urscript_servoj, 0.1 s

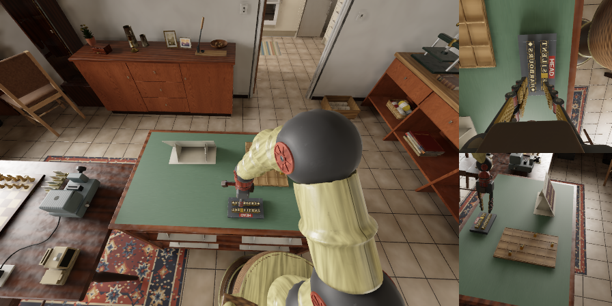R joints -33 12 30 116 1 21 111, 383 231 99, 0 0 -100, -98 -20 0, 37. Torso joints 261. Base. Camera 47 213 943, 58 14 -80, 23 -97 0
servoj([-0.5765, 0.2078, 0.5294, 2.0320, 0.0094, 0.3655, 1.9383])
rq_move(184)
set_torso([0.261])
set_base([0.000, 0.000, 0.0000])

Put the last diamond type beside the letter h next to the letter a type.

servoj([-0.5174, 0.1529, 0.5259, 2.0809, -0.0148, 0.3790, 1.9019])
rq_move(107)
set_base([0.000, 0.000, 0.0002])
